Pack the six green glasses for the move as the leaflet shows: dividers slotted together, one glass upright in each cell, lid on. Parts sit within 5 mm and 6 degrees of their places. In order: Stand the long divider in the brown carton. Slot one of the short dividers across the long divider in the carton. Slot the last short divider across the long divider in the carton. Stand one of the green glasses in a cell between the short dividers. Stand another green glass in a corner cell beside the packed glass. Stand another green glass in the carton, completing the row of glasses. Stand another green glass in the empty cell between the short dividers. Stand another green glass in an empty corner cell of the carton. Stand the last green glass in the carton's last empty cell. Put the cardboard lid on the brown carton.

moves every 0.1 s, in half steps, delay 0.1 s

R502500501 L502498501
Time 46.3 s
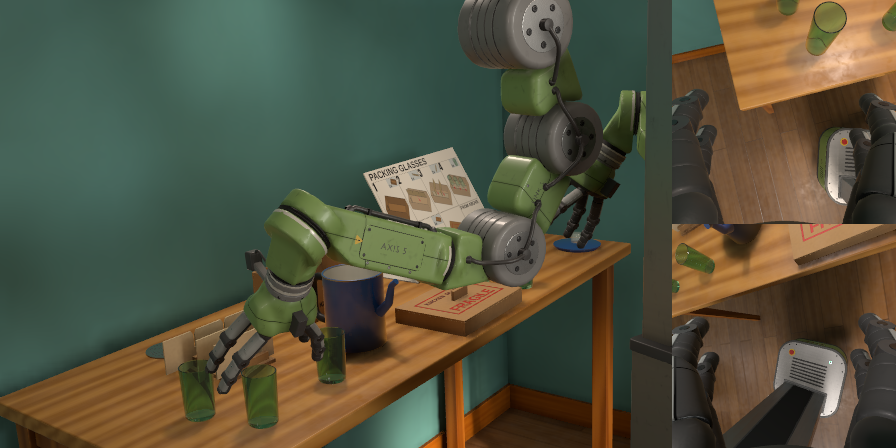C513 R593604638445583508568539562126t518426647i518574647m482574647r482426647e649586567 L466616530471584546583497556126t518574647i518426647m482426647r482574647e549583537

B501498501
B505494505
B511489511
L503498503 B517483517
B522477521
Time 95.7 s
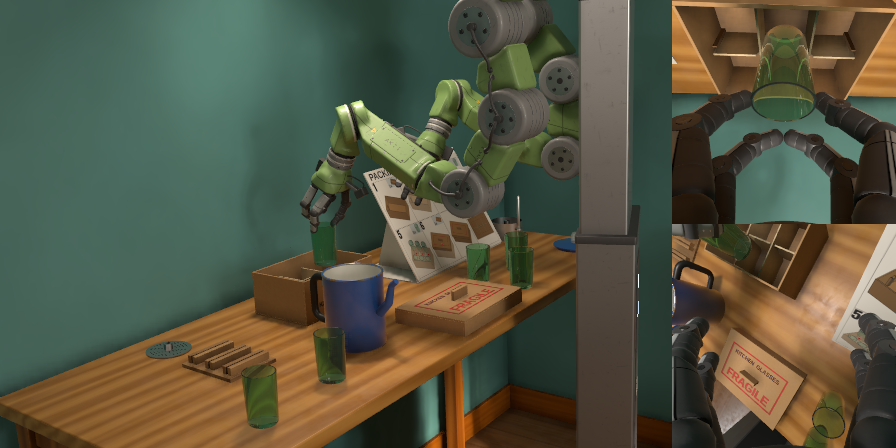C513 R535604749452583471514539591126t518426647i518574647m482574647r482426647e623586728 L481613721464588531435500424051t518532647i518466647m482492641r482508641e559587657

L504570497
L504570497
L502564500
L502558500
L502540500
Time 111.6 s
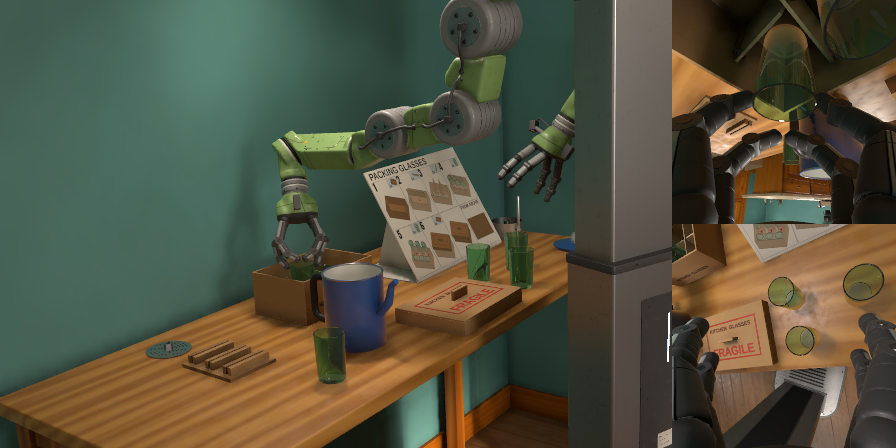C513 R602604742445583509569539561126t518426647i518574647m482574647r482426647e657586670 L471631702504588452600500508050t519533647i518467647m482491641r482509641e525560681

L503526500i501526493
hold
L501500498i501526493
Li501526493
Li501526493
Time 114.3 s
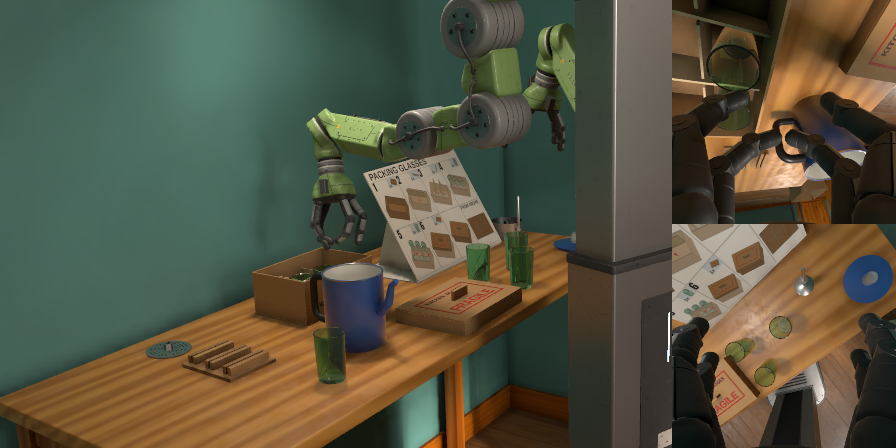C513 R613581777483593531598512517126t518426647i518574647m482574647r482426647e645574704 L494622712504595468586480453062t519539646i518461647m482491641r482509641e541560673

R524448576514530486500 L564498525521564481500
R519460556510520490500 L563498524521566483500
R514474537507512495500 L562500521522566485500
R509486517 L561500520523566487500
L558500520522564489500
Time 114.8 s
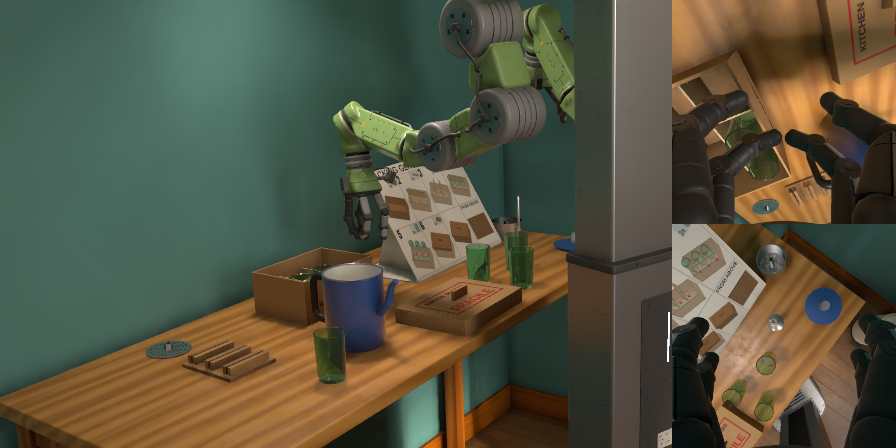C513 R618570795502591541600501494126t518426647i518574647m482574647r482426647e640565717 L510621719506599484542483411062t519539646i518461647m482491641r482509641e550566665

L557502522523566490500e523530477
L555502521523566493500
L555502521524566496500
L557500522524566499500
L558504520524566501500
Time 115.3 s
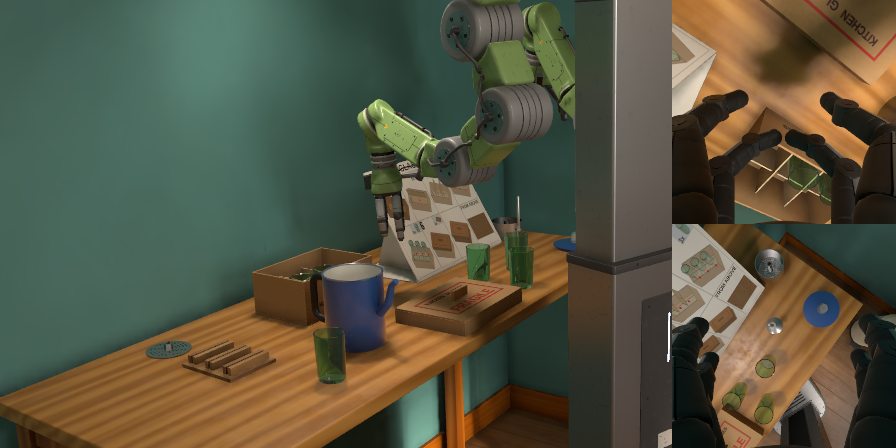C513 R619569796502591542600501494126t518426647i518574647m482574647r482426647e639565718 L524622726507600501484502401062t519539646i518461647m482491641r482509641e556573659

L558502520524566501500
L558502520525566504500
L558502523525564507500
L561504523525564510500
L561504523526564513500
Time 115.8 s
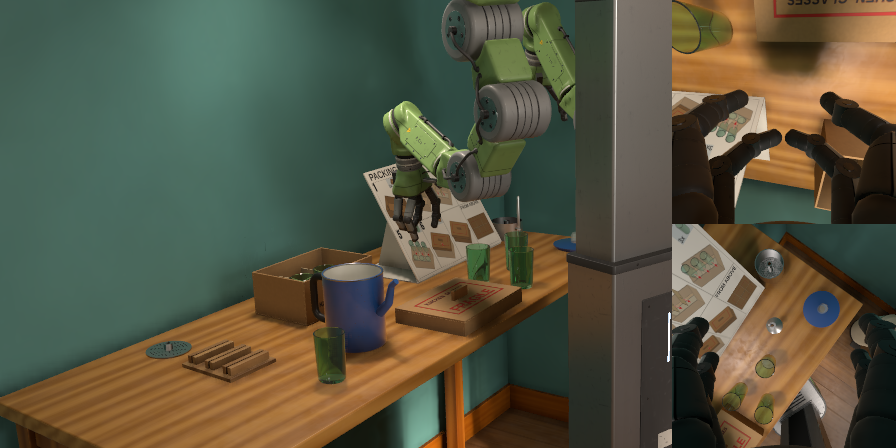C513 R619569796502591542600501494126t518426647i518574647m482574647r482426647e639565718 L539622732509598517432519429062t519539646i518461647m482491641r482509641e561579651

Re511468473 L564504523526564516500e506514482
L567504525526564516500e507520478
R500498497e504484488 L573502527526564518500e505520481
Re501502498 L576506527525562520500e502514488
L576502533525556520500
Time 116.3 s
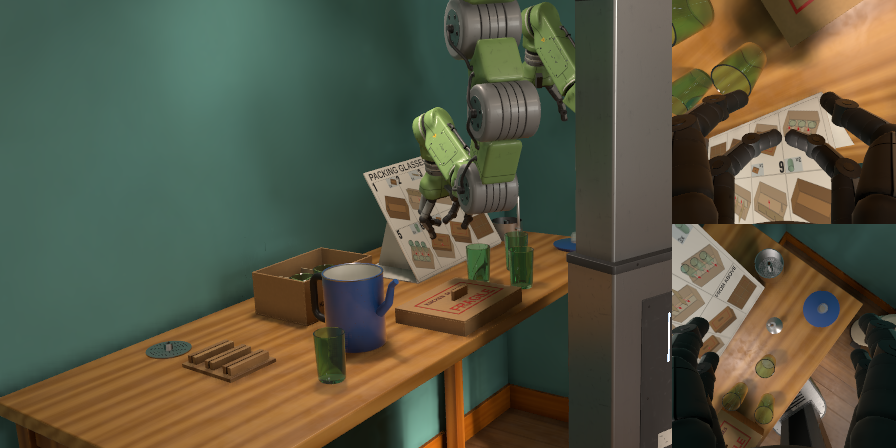C513 R619570796502591542600501494126t518426647i518574647m482574647r482426647e641561715 L556624739510594533403517482062t519539646i518461647m482491641r482509641e564584645

L576504533523550519500
L564504525519538515500
L549502519513526510500
L527500508506514505500
hold
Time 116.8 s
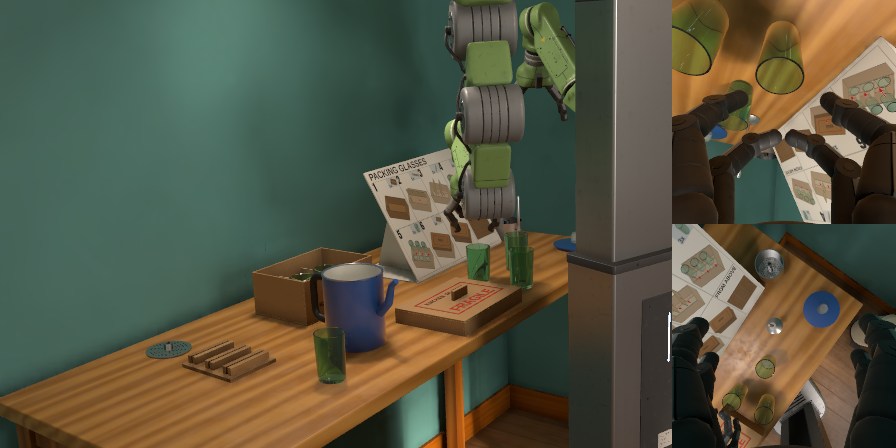C513 R619569796502591542600501494126t518426647i518574647m482574647r482426647e641561715 L573625747512589545403501523062t519539646i518461647m482491641r482509641e563586644

hold
L500500497
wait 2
L500500497
hold
R501498496
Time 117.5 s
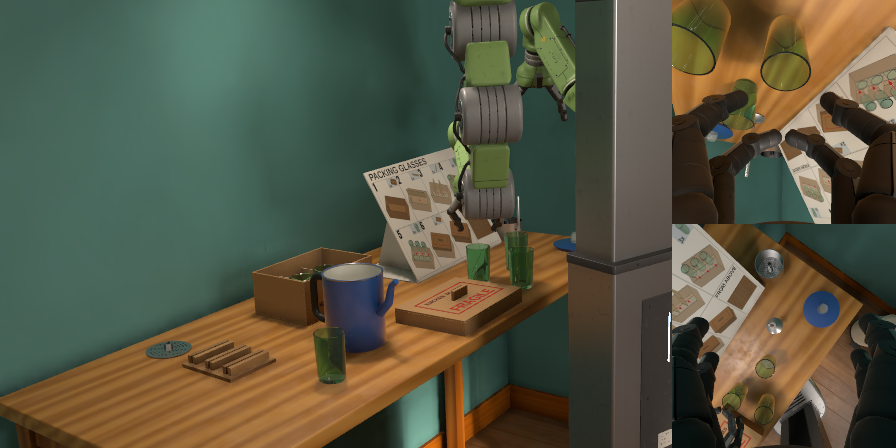C513 R619569796502591542600501494126t518426647i518574647m482574647r482426647e641561715 L574625748512588545403500525062t519539646i518461647m482491641r482509641e563586644

L498500499
hold
hold
L502516501t500499500i500501500m500471506r500529506
L502534504502500501500t500503500i500497500m500467506r500533506
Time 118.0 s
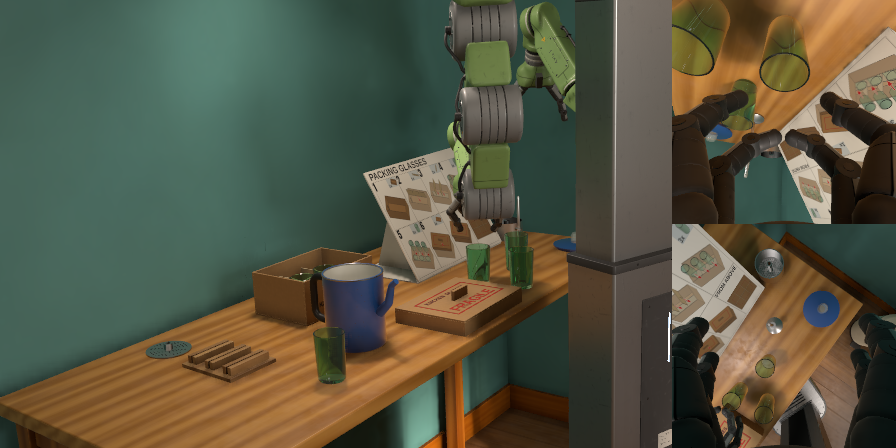C513 R619569796502591542600501494126t518426647i518574647m482574647r482426647e641561714 L574625748512588545403500525062t519539646i518461647m482490641r482510641e563587644

L501548508
L501552508
L501542508
L502530504500498500500
L500514500
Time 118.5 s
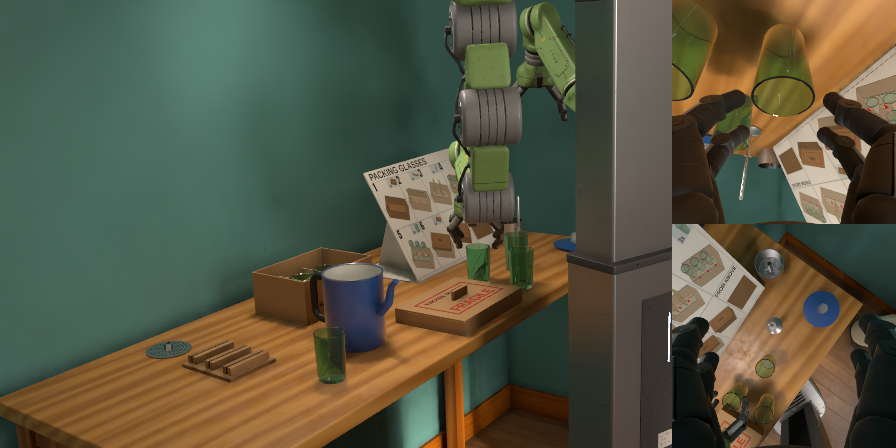C513 R619569796502591542600501494126t518426647i518574647m482574647r482426647e641561714 L574637750512588546403500525068t519542646i518458647m482458647r482542647e563588645

L500504500
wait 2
Lt500497500i500503500m500503500r500497500
Lt500491500i500508500m500508500r500492500
Lt500499500i500502500m500502500r500498500
Lt500495500i500508499m500508499r500492499
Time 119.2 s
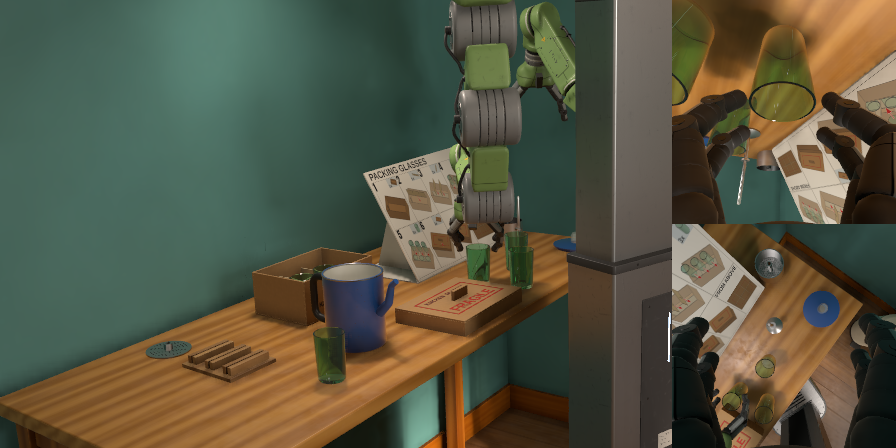C513 R619569796502591542600501494126t518426647i518574647m482574647r482426647e641561714 L574638751511588546403500524062t519538646i518461647m482461647r482539647e563589645

Lt500489498i500516497m500516497r500484497
Lt500482496i500524494m500524494r500476494
Lm500519495
L500498497t500482496i500525494m500514496r500486496
Lt500483497i500523495m500505500r500495500
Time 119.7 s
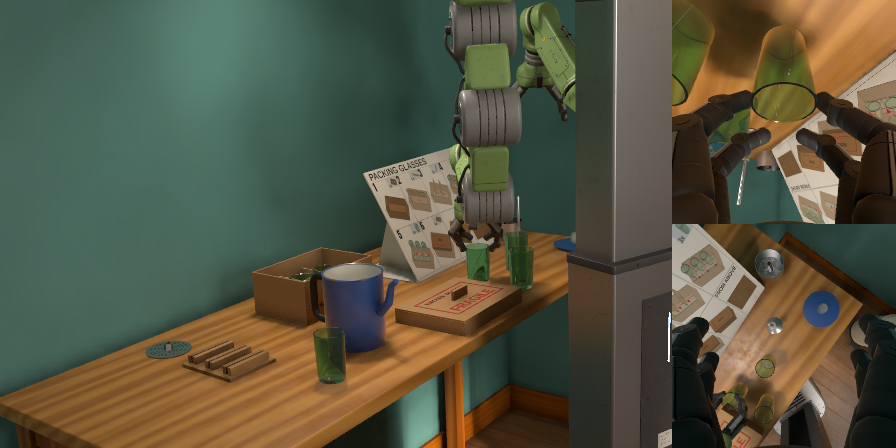C513 R619569796502591542600501494126t518426647i518574647m482574647r482426647e641561714 L574638751511588546403500524051t519533646i518466646m482483642r482517642e563589645

Lt500487498i500518497m500497502r500503502
Lt500491499i500514498m500491504r500509504
Lt500493499i500512498m500489503r500511503
Lt500495499i500510498m500490502r500510502
L500498497t500494499m500494501r500506501
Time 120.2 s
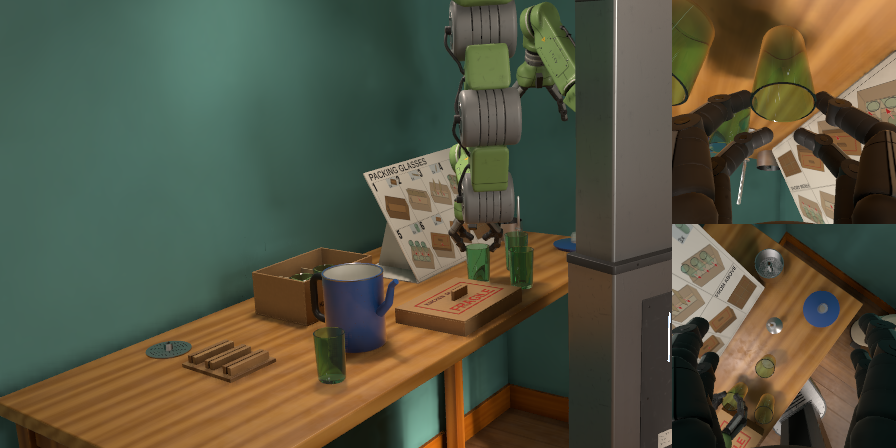C513 R619569796502591542600501494126t518426647i518574647m482574647r482426647e641561714 L574638751511588546403500524052t519533647i518465647m482481644r482519644e563589645

L500484497t500489498i500518497m500504499r500496499
L498466499500502500500t500483496i500525494m500514496r500486496
L497440500500508500500t500482495i500526493m500515495r500485495
L492422497500516500500t499481495i500527493
L478402493500526500500m500505499r500496499e500490523
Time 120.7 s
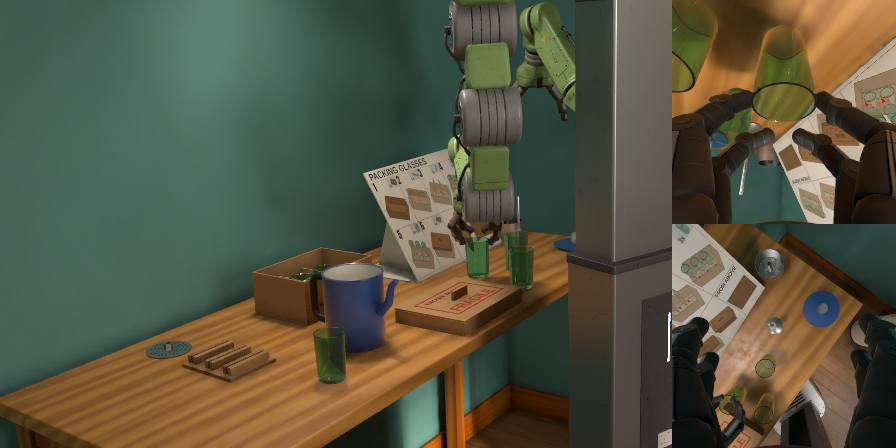C513 R619569796502591542600501494126t518426647i518574647m482574647r482426647e641561714 L574632751512588545404500526051t519533647i518467647m482487642r482513642e563588646

L460394489500536500500i500526493m500501500e497484533
L436396487500544500500e490480545
L416410484500548500500
L397432479499552502500
L385454478499554502500
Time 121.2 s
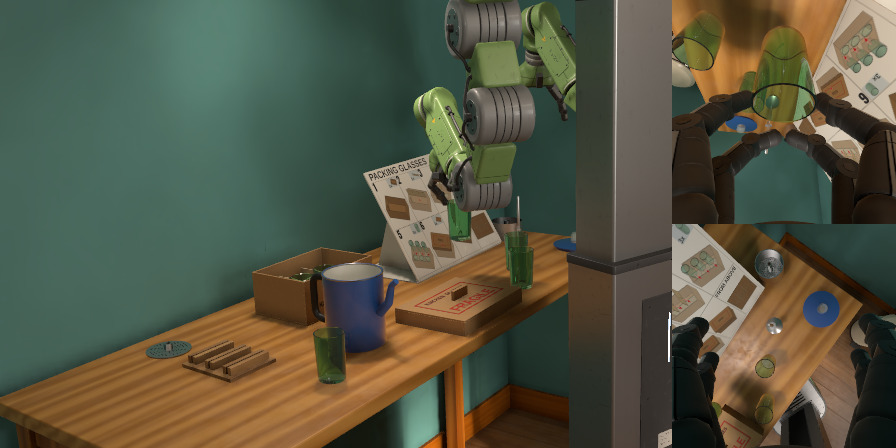C513 R619569796502591542600501494126t518426647i518574647m482574647r482426647e641561714 L562607748526588540417500555050t518533647i518466647m482491641r482510641e562583654

L379474475499556502500
L375486475500556500500
L373496473500554500500
L375502475500552503500
L377508474500548503500
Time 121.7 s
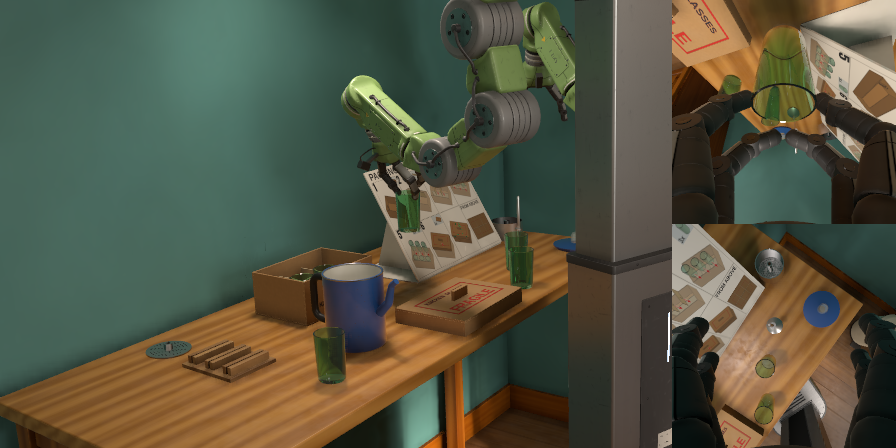C513 R619569796502591542600501494126t518426647i518574647m482574647r482426647e641561714 L532601742542588523452500588050t518533647i518467647m482491641r482510641e548572668

L380512474499544502500
L390520474499538502500
R501498498 L407524479500530503500
L436530485500520503500
L465528490500512503500
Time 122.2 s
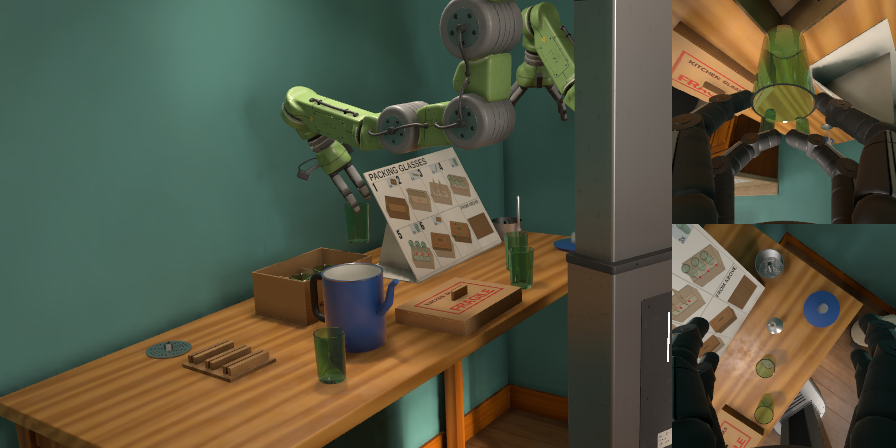C513 R619569796502591542600501494126t518426647i518574647m482574647r482426647e641561714 L503605735548588506487500599050t518533647i518467647m482491641r482510641e529557678

L488518493
L500504497
hold
hold
Li499526493
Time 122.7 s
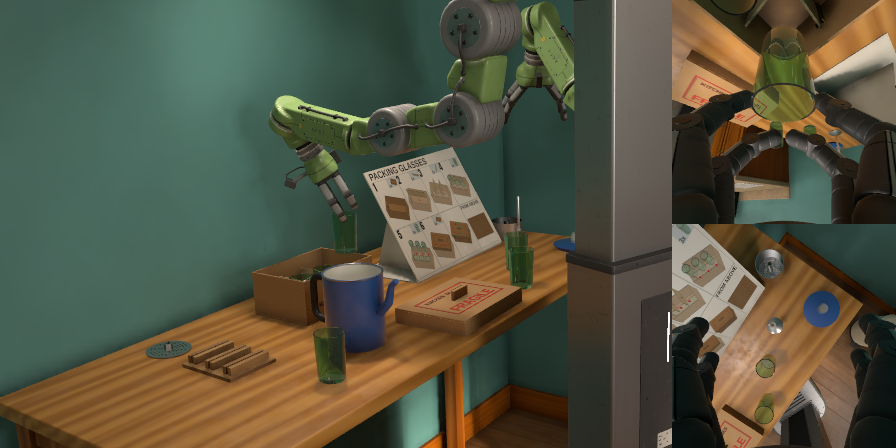C513 R619569796502591542600501494126t518426647i518574647m482574647r482426647e641561714 L498609734547588504492500600050t518533647i518467647m482491641r482510641e526558680

Li499526493
L501508498i498526493
L502524497i498526493e499512502
Re499498502 L502544497i498526493e499524502
L502560497i498526493
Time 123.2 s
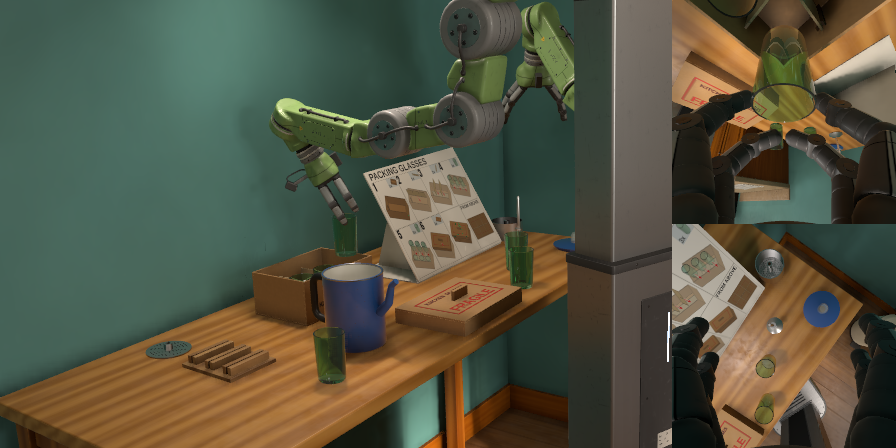C513 R619569796502591542600501494126t518426647i518574647m482574647r482426647e641561714 L498612734547588504492500600050t518533647i518467647m482491641r482510641e526560680

L501568498t501481495i498526493
L500570500i498526493
L501568498i498526493
L502562497i498526493
L502548497i498526493
